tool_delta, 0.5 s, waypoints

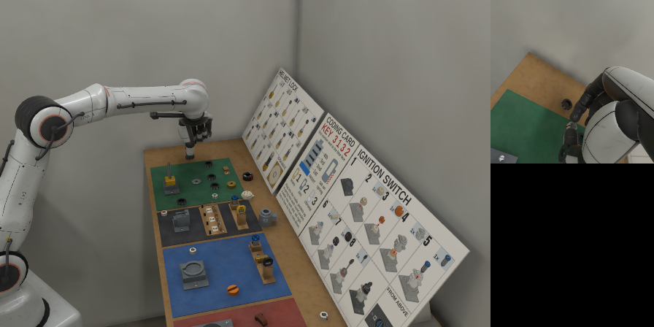R -192 738 1389, -1 100 3, -12 -3 99, 3, tips 24 48 154, 26 82 156, 9 63 97, -14 58 87, -31 57 78. Base. Camera 800, -1 49 87, 100 1 0

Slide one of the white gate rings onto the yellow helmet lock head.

R558393451500499534498t500501500i500499500m500500500r500500500l501500500 B500500500
